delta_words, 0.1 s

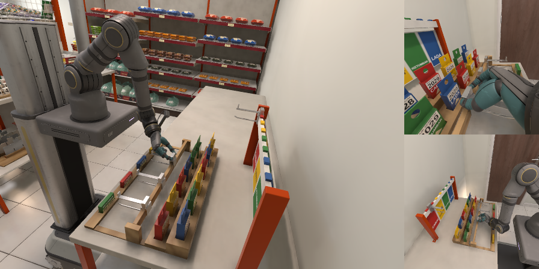R -68 443 611, 79 59 -18, -23 0 -97, 14, tips 13 20 104, 12 57 105, 5 37 54. Base. Camera 1313, 5 48 87, 99 -11 0

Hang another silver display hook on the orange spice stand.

R right 3 up 46 near 1 tipaway 0 close 14t501516495i503484495m500501498 B500500500
